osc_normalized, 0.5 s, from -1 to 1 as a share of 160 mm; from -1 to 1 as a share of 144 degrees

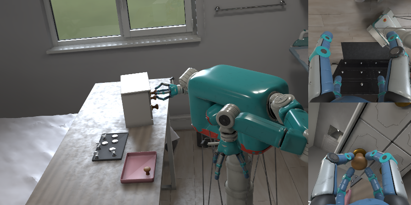R -41 -653 177, 82 -58 1, 13 17 -98, 35, tips 0 -24 123, 25 0 123, 0 25 123, -25 0 123. L 378 254 253, 0 1 -100, 0 -100 -1, 126, tips 0 73 123, 73 0 123, 0 -73 123, -73 0 123. Base. Camera 1277 1009 1065, -56 -72 -41, -76 65 -11

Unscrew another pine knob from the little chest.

[0.007, -0.002, -0.002, 0.006, -0.004, 0.000, 0.79, 0.000, 0.044, -0.021, -0.070, 0.000, -0.025, 0.000, -0.068, -0.028, 0.068, 0.000, -0.028, 0.000, 0.000, 0.000, 0.000, 0.000, 0.000, -1.00, 0.000, 0.000, 0.000, 0.000, 0.000, 0.000, 0.000, 0.000, 0.000, 0.000, 0.000, 0.000, 0.000, 0.000, 0.000]
